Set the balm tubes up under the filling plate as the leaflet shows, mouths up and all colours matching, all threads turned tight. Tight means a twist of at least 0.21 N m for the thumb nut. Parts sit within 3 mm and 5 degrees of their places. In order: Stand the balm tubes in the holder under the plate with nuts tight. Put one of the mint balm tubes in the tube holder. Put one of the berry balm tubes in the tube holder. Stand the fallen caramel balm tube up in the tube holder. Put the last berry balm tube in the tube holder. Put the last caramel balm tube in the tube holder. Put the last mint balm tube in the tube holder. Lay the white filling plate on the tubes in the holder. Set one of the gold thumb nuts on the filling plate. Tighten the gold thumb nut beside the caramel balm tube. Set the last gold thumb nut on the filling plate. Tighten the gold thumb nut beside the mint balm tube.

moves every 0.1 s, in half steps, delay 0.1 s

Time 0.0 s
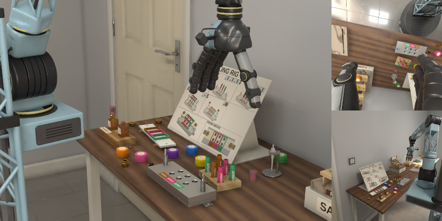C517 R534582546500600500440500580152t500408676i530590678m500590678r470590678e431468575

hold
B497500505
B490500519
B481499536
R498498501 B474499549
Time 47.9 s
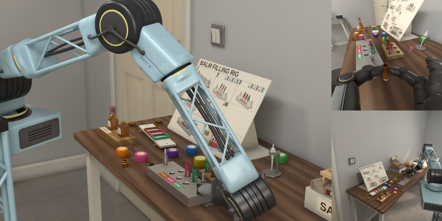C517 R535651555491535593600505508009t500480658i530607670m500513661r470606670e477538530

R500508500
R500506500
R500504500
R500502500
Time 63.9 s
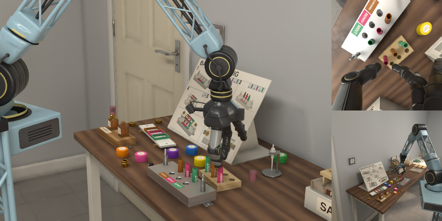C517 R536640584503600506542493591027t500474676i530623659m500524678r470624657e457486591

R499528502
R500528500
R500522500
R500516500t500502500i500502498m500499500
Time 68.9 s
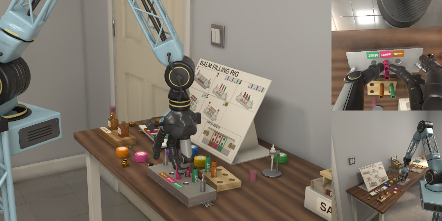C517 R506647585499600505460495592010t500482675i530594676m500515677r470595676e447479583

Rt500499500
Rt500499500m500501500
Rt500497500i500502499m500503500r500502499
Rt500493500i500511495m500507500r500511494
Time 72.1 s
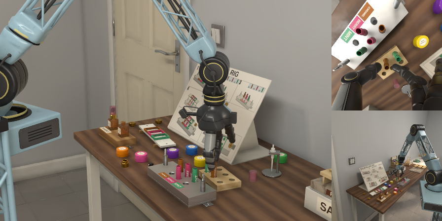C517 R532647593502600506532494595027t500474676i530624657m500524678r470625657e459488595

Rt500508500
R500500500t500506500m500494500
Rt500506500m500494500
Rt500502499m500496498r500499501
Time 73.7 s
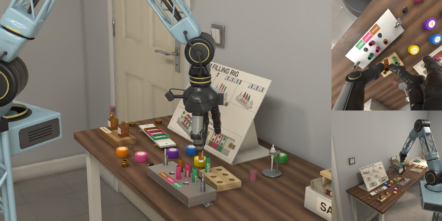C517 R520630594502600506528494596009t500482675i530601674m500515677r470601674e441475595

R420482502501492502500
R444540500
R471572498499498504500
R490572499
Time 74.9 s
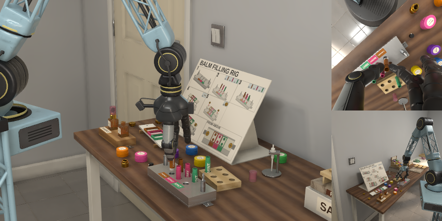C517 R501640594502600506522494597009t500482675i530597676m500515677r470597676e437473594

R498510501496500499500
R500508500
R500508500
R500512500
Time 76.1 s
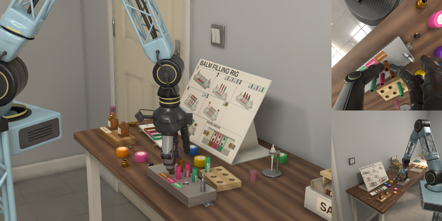C517 R501648595502600504522496598012t500481676i530597676m500516677r470597676e444477595

Rt500499500
Rt500497500m500503500
Rt500494500i500509495m500506500r500509495
Ri500516490m500506500r500516491
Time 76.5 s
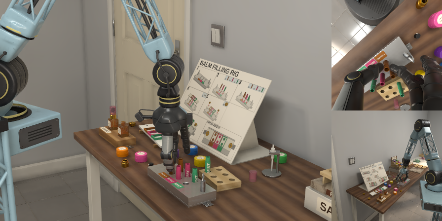C517 R501648595502600504522496598018t500478676i530599675m500519678r470599675e444477595

Rt500496500i500516490r500516490
R500498500i500516489r500513491
R500480500i500513491r500510492
R500460500i500509493r500510492
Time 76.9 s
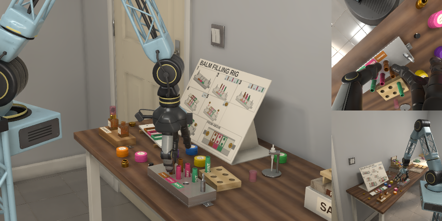C517 R501646595502600504522496598026t500474676i530620661m500523678r470617663e442476595

R506442502500496500500i500505496r500507494
R519438506500488500500
R546464513502472501500
R567498520501456502500r500502498
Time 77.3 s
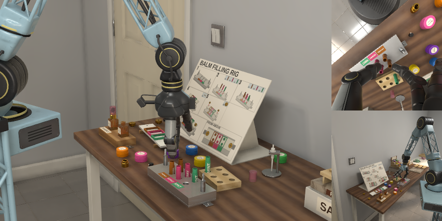C517 R505635596502600505511495599026t500474676i530624657m500523678r470623659e436473595

R579518523501450502500
R578520525502450501500r500503497
R567516522502454501500
R559514517502462501500
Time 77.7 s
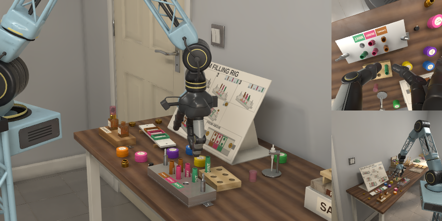C517 R522639601498600506474494596026t500474676i530624657m500523678r470622659e449480592

R544510513502472499500e532522497
R526506510502482499500
R511502505
hold
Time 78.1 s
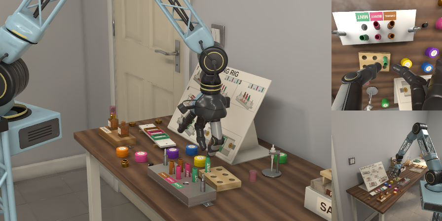C517 R528640603497600507460493592026t500474676i530624657m500523678r470622659e455484592

hold
R500498500
hold
hold
R502510501
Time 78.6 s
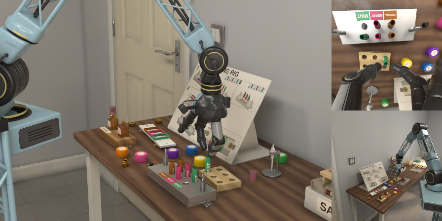C517 R528640603498600507461493592026t500474676i530624657m500523678r470622659e454484592

R502520499
R502528499
R500526500
R500522500
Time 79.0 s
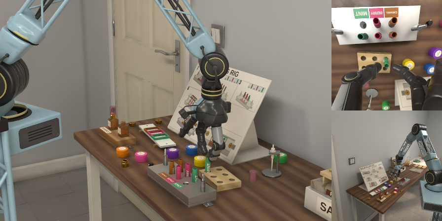C517 R529645603497600507461493592026t500474676i530624657m500523678r470622659e458486591

R500516500t500502500m500499500r500503498
R500510500t500505500m500496500
Rm500492500
Rt500505500m500496500
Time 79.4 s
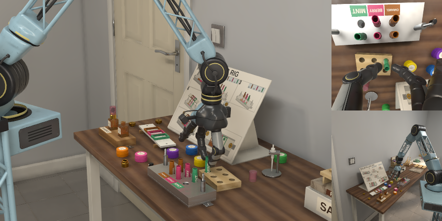C517 R529648603497600507461493592019t500478676i530624657m500520678r470624657e459488591

Rt500505500m500496500
R500500500t500505500m500496500
Rt500502499m500496499r500499501
Rt500505498i500497503m500491497r500494505
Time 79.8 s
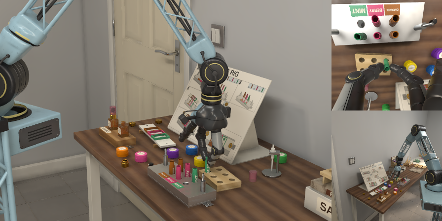C517 R529648603498600507461493592011t500482676i530624657m500517678r470624657e459488591

Rt500508496i500493506m500486494r500493506
R500498500i500492506r500492506
R500484500t500509497i500492506m500487495r500492506
R501468498500498500500i500492506r500492506
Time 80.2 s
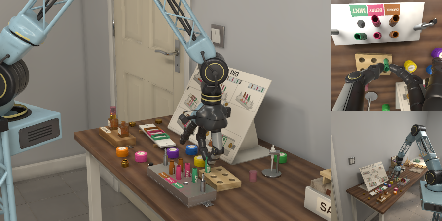C517 R529647603497600507461493592009t500482675i530616664m500514677r470615664e459487591

R500456487500492500500i500492505r500492505
R500456473500486500500i500492505r500492505
R499458446500472500500i500492505r500492505
R497462424499458502500i500492505r500492505
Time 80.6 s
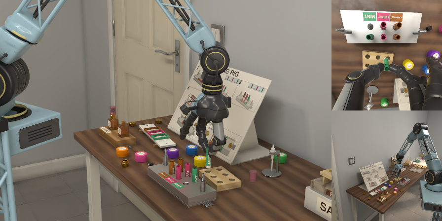C517 R529637596497600506450493586009t500483675i530606670m500515677r470606671e453483587

R486464421499452502500i500492505r500492504
R468464432500450500500i500494503r500493503
R445464446498450499500
R433468459498452499500r500497502
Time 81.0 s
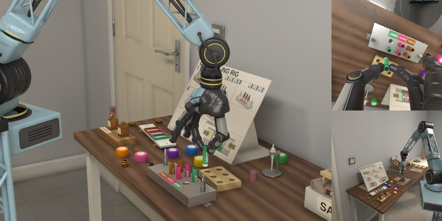C517 R524630583495600505425493565009t500483675i530598675m500515677r470597675e447480580

R434490470500460500500i500498501
R445514480499468502500
R470540489499482502500
R490556497
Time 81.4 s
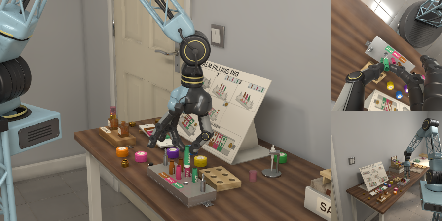C517 R511630577494600503409493542009t500483675i530596676m500515677r470595676e437475576

R498550499
R500532500
R499514502
hold
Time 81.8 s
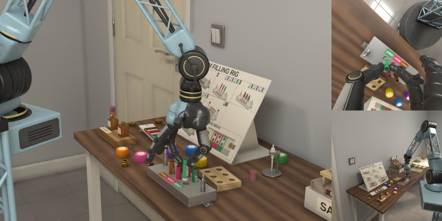C517 R511639577494600503409493541009t500483675i530596676m500515677r470595677e444479574

hold
hold
R500504500
R502508501501500498500
R502510501
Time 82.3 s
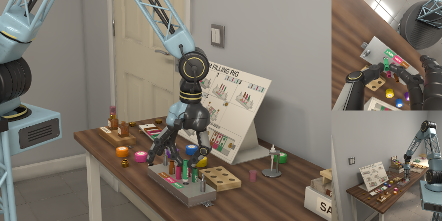C517 R511640577494600503409493541009t500483675i530596676m500515677r470595677e444479574

R500508500
R500508500
R500512500
R500516500
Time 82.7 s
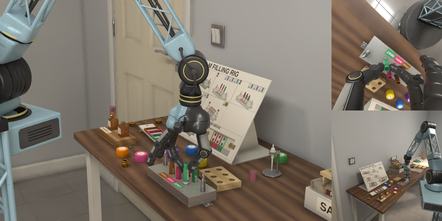C517 R511643577495600503409494541009t500483675i530596676m500515677r470595677e446480573

R500520500
R500520500
R500520500t500506498i500499500m500490497
R500514500t500502499i500499500m500497499
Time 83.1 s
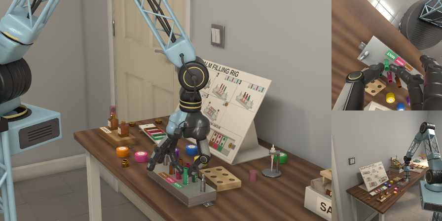C517 R511647577494600503409494541009t500483675i530595676m500515677r470595677e449483573

Rt500499500i500501500m500500499
Ri500501500m500501500
Rt500499500
Rt500499500m500501500
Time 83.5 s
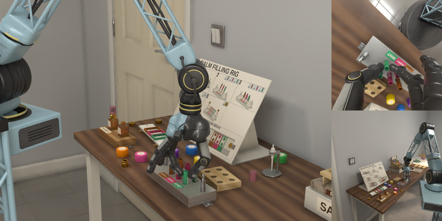C517 R511648577495600503409494541012t500481676i530596676m500517678r470595677e450483573

Rt500497500m500503500
Rt500493500i500509495m500507500r500510495
Ri500516491r500517491
Ri500520487r500517490
Ri500515490r500513491
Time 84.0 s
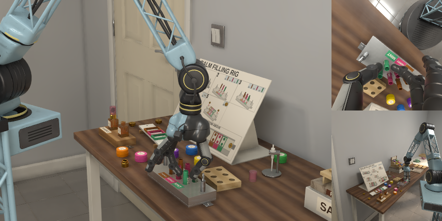C517 R511648577495600503409494541023t500476676i530604672m500522678r470604672e449483573

R500486500i500512490
R500472500i500508493r500507495
R498470499i500504496
R499478502i500503497r500505496
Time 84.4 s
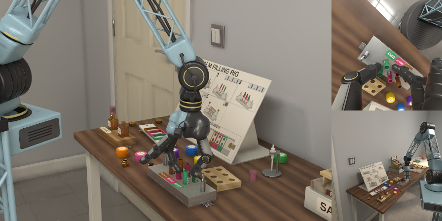C517 R511644577495600503409494541026t500474676i530619662m500524678r470616664e446481573

R499488502r500507494
R500494500i500503497r500506494
Ri500506494
Ri500507494r500503497
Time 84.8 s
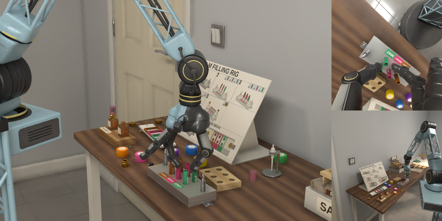C517 R511641577495600503409494541026t500474676i530618663m500524678r470622660e445480573

Ri500505496m500501501r500504497
Rt500490504i500499501m500510503r500501499
Rt500472507i500489508m500528505r500488508
Rt500447504i500477515m500547504r500477516
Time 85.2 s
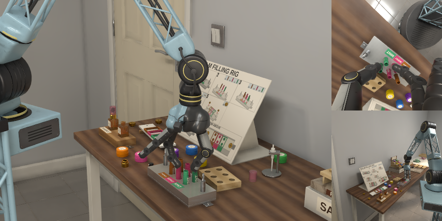C517 R511641577495600503409494541031t500472677i530621660m500526679r470622659e445480573

Rt500446498i500479513m500549499r500472516
Rt500459493i500482509m500535495
Rt500479494i500489505m500521495
Rt500490496m500510497
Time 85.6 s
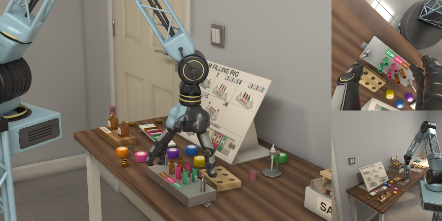C517 R511642577495600503409494541140t500417680i530597676m500580682r470594677e445480573

Ri500497501m500505498
R500496500t500499498i500497500m500500499r500497500
R499480502t500504499i500494500m500496499r500494500
R498460508498502499500t500507499i500492500m500492500r500492500
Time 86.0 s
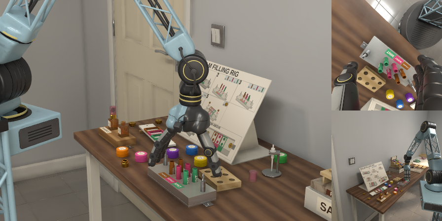C517 R511641577495600503409494541152t500409676i530590678m500589678r470590678e445480573

R493450529498516499500t500509500i500491500m500491500r500491500
R489450553500532500500t500510500i500490500m500490500r500490500
R483472578500548500500t500509500i500490500m500490500r500490500
R479496594500558500500t500507500i500490500m500490500r500490500
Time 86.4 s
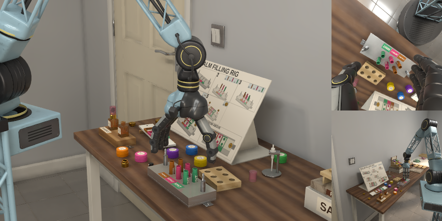C517 R510632583496600503415495552136t500419676i530578679m500578679r470578678e438475579

R478512602500562500500t500506500i500490500m500490500r500490500
R480514603500562500500t500506500i500489500m500489500r500489500
R479512600500560500500t500507500i500489500m500489500r500489500
R480512598500560500500t500508499i500489500m500489500r500489500
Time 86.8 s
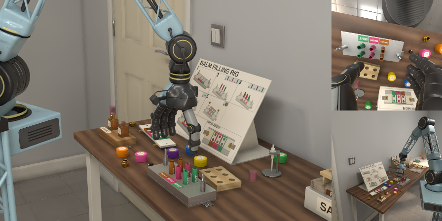C517 R505633607498600504451496587112t500428677i530563678m500563678r470563678e436473595

R478512596500558500500t500509499i500489500m500489500r500489500
R479512592500556500500t500509500i500496500m500496500r500495500
R482510591500554500500t500509500i500496500m500496500r500495500
R482510589500554500500t500510500i500496500m500497500
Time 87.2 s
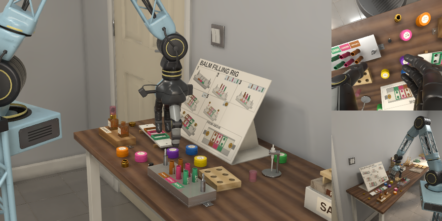C517 R501635625500600503488496599093t500436676i530553678m500553678r470553678e435473605

R482512589500554500500t500499500i500499500m500499500r500499500
R482512591500554500500t500502500i500497500m500497500r500497500
R482512591500554500500i500499500m500498500r500499500
R480510590502554501500t500504500
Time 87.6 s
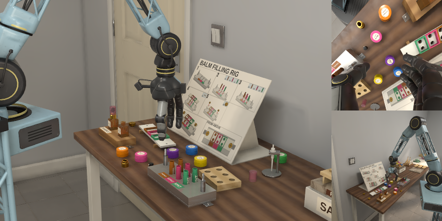C517 R497638647501600502533497594085t500442676i530550678m500550678r470550678e434475622

R480510588502552501500t500504500
R480512588500554500500t500504500e482516574
R481512592499554502500t500501500i500499500r500499500e479518579
R480512596499556502500t500504500i500497500m500497500r500497500e478520577
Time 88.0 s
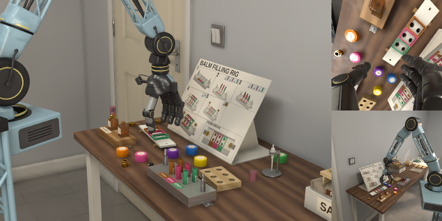C517 R493640663502600502564497577081t500445676i530550678m500550678r470550678e432477633

R482512589500554500500t500502500i500500499m500500499r500500499
R483510578500548500500t500503500i500499500m500499500r500499500
R487506559500536500500t500501500i500501500m500501500r500502500
R493504540500522500500m500501500
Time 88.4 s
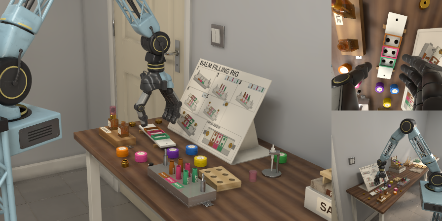C517 R489643683501600501589499546077t500448676i530549678m500549678r470548678e427482649

R496502520502512501500r500501500
hold
hold
hold
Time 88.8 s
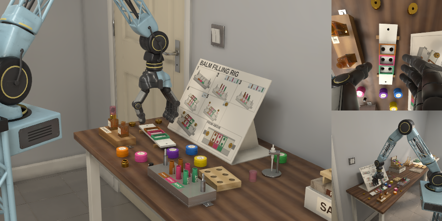C517 R488643688501600501594499535078t500448676i530549678m500549678r470549678e425483653

hold
R501520498
R503540497499500498500
R503554497
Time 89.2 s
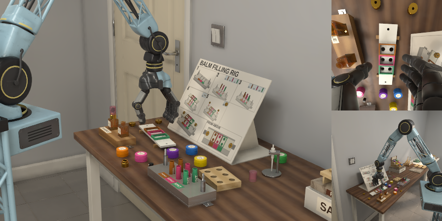C517 R488645688501600501594498535078t500448676i530549678m500549678r470549678e426484653

R501554498500498500500
R501544498
R502530501
R500514500
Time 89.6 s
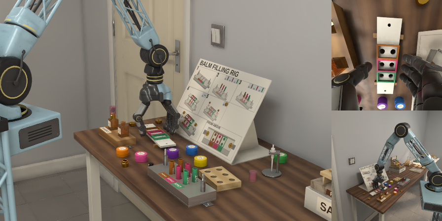C517 R489656687502600500593498536078t500448676i530549678m500549678r470549678e432489658

R500504500
hold
Rt500502500i500498500m500498500r500498500
Rt500505500i500495500m500495500r500495500
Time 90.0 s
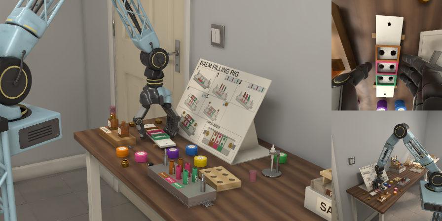C517 R489658688502600500593498536078t500448676i530549678m500549678r470549678e433491659

R500500500t500508500i500491500m500491500r500491500
Rt500510500i500490500m500490500r500489500
Rt500511500i500495500m500490500r500490500
Rt500506499i500497500m500497500r500498500
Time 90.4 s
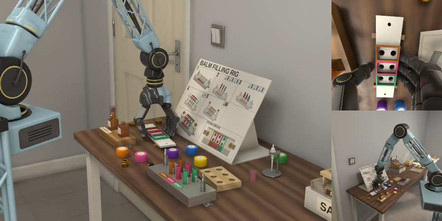C517 R489658688502600500593498536057t500458676i530539678m500539678r470538678e433491659

Rt500513497i500493499m500494499r500494499
Rt500519495i500489498m500490498r500491498
Rt500520495i500488498m500489498r500489498
Rt500521494i500487497m500487497r500487497
Rt500520495r500487498
Ri500488498m500488498r500488498
Rt500519495r500489498
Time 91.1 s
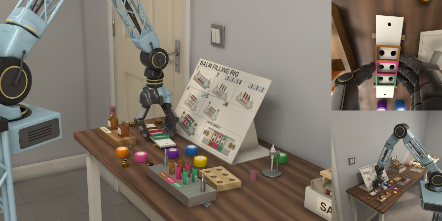C517 R489658688502600500593498536052t500461675i530537678m500537678r470537678e433491659

Ri500489498m500489498
Rt500518496
R500496500r500490498
R500484500t500517496
R501470496
R504464480i500490498m500490498
R509468461
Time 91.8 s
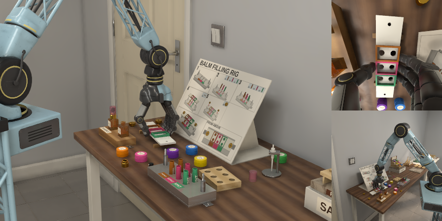C517 R489655687502600501593498536052t500461676i530537678m500537678r470537678e432489657

R521472429500498500500
R529472402500494500500
R533472387500494500500
R532472384500496500500
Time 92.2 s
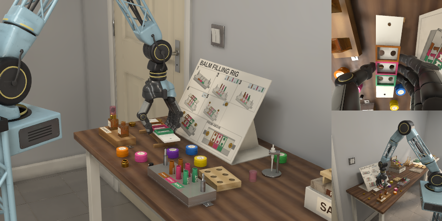C517 R493648673502600501592498538052t500461676i530537678m500537678r470537678e432483647

R531472386498496499500
R534472385498494499500
R532474384
R532474384500496500500
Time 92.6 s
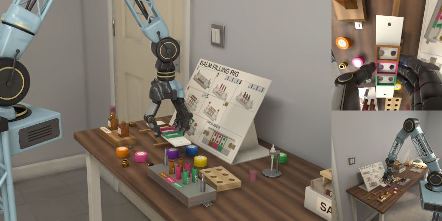C517 R501642645502600501591497542052t500461676i530537678m500537678r470537678e435477628

R532472384500494500500
R534472385498494499500
R533472387498496499500
R531474386498496499500
